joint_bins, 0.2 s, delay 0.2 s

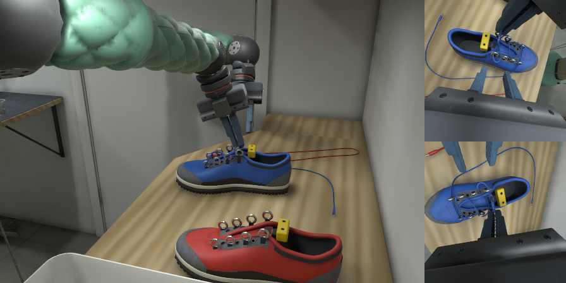R joints 105 9 -106 93 83 -73 -5, 793 192 137, 34 1 -94, 94 2 34, 4. L joints 93 60 -95 100 -62 66 -56, 789 293 128, 1 -55 -84, -100 -1 0, 36. Torso joints 553. Base. Camera 863 -610 467, -15 91 -38, 99 15 -1

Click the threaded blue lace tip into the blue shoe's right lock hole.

124 135 134 132 130 137 127 1 128 129 131 128 130 128 123 33 128 128 128 128
